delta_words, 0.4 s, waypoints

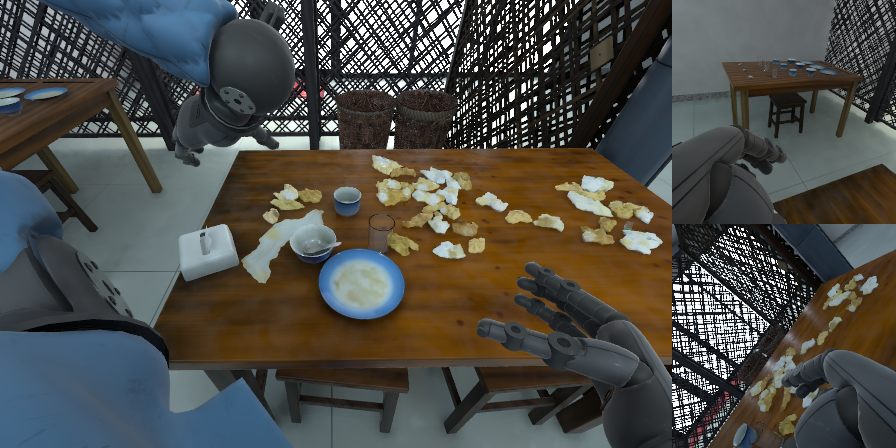R 189 267 172, -67 15 73, 74 19 64, 96, tips 17 -13 122, 29 106 123, 6 107 125, -18 107 121. L -159 208 420, 8 77 64, 99 -1 -10, 96, tips 17 13 122, 29 -106 124, 6 -107 125, -18 -107 121. Camera 473, 0 67 74, 100 0 0

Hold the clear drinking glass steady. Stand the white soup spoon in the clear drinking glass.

R right 1 down 11 away 2 tipaway 0 L right 2 down 11 away 2 tipaway 0
